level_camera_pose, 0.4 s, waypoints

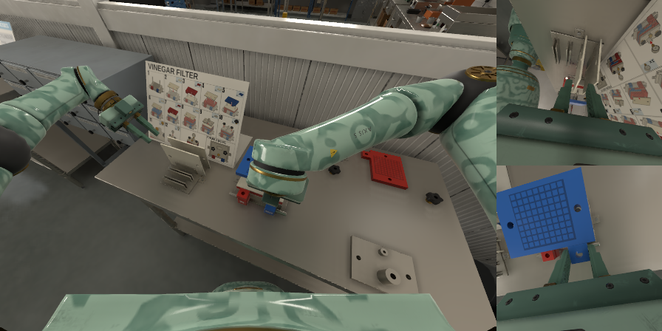R 69 372 208, 13 94 33, 93 0 -37, 31. L -317 367 409, 66 70 -26, 38 -2 92, 26. Base. Head 0 52. Camera 511, 0 79 61, 100 0 0
R517593302513594533593500463031 L421592352566570474538498592026 B500500500 E500500

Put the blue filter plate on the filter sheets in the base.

R517595302512593533593501463021
